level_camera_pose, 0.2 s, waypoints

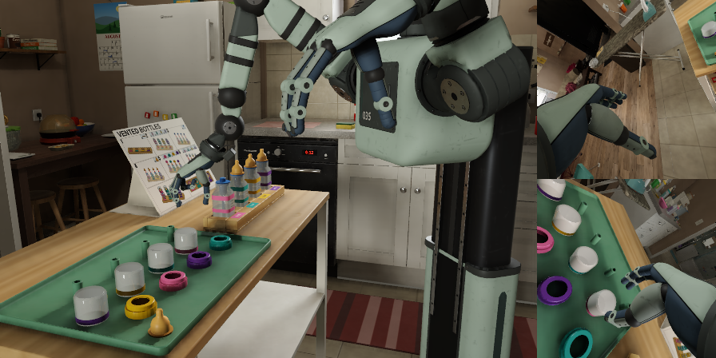R -188 305 1093, 1 100 0, -100 1 -8, 50, tips 12 8 105, 20 71 106, 6 70 105, -8 34 56. L 68 48 446, 0 100 0, 96 0 27, 81, tips 13 10 103, 18 -89 104, 3 -90 105, -11 -90 102. Base. Camera 442, 0 23 97, 100 1 0
R453576523501600500400501492050t500500500i500500500m500500500r500500500 L517512362500600500596500527081t500500500i500500500m500500500r500500500 B500500500

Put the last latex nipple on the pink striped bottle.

R451579510500600500402500480050 L517512361
